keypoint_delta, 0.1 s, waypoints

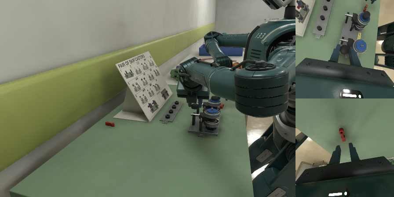R 374 388 1064, 19 92 34, -87 0 49, 27. L 172 312 793, 20 79 58, 94 0 -33, 28. Base. Camera 1290, -1 34 94, 100 4 0

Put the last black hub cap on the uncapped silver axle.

R500500500 L531495512496500496552500483 B499500500
